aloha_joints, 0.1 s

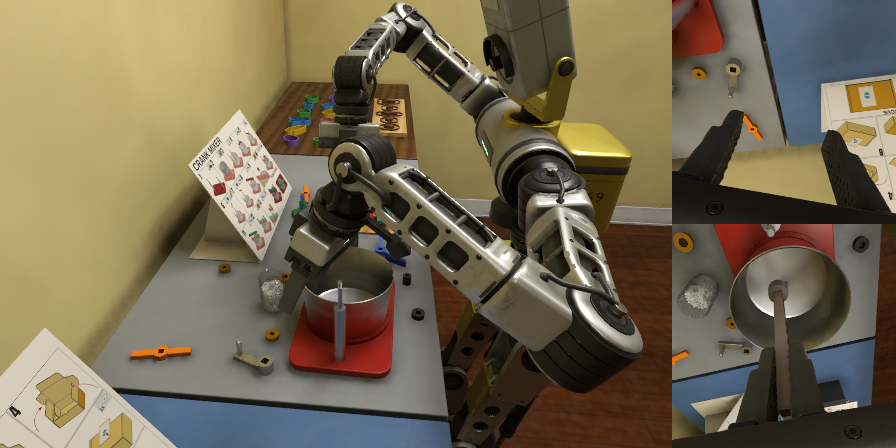R joints 128 11 -107 96 -50 65 -14, 375 67 297, 1 26 -97, -100 1 -1, 10. L joints 79 83 -52 114 90 -96 8, 408 390 297, 37 -2 -93, 34 93 11, 64. Torso joints 468. Base. Camera 306 887 705, 9 -85 -52, -99 -11 0
[1.383, 1.457, -0.910, 1.984, 1.572, -1.672, 0.144, 0.58, 2.227, 0.192, -1.863, 1.673, -0.876, 1.137, -0.250, 0.09, 0.468, 0.000, 0.000, 0.000]

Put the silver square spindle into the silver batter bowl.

[1.385, 1.457, -0.909, 1.983, 1.574, -1.673, 0.144, 0.58, 2.166, 0.102, -1.921, 1.680, -0.940, 1.016, -0.195, 0.00, 0.467, 0.000, 0.000, 0.000]
